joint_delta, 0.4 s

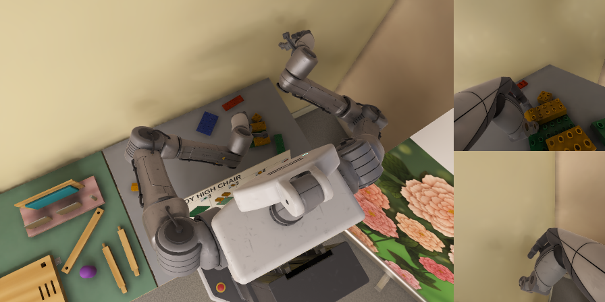R joints 17 45 -21 129 -1 -104 126, 601 -398 304, 67 12 -73, 17 -98 -1, 26, tips 14 21 134, 16 80 135, 7 47 80, -11 43 71. L joints 64 11 -111 99 6 -65 133, 452 -183 30, -3 -31 -95, -98 19 -3, 14, tips 15 -28 134, 17 -69 135, 7 -48 68, -11 -46 61. Torso joints 814. Base. Camera 16 186 1335, 28 -18 -94, -45 -89 4

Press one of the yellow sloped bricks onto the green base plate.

R501500501498501502500499t500500500i500500500m500500500r500500500 L494494492480494514506486t504462485i506537482m500500500r500500500 B500500500
